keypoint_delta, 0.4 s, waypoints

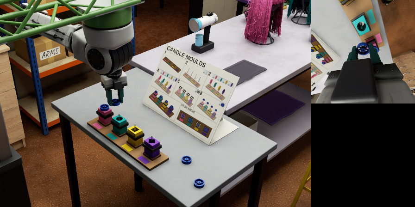R -164 945 1486, 0 100 1, -90 0 -43, 37. Base. Camera 1944, 0 54 84, 100 0 0

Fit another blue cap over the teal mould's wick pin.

R518509454467499483533499512 B500500500
